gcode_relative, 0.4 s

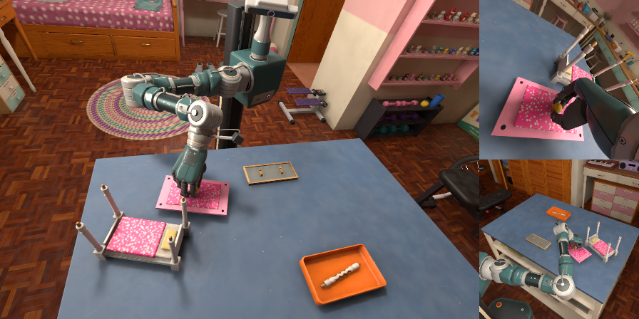R 391 -511 58, 0 1 -100, 56 -83 -1, 15, tips 15 30 124, 22 62 127, 4 59 125, -10 40 66, -21 39 59. Base. Camera 733 -696 611, -48 49 -72, 60 79 13

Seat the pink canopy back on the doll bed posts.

G91 G1 X0.1 Y-2.0 Z89.2 A0.0 B0.0 C0.0 S0.6
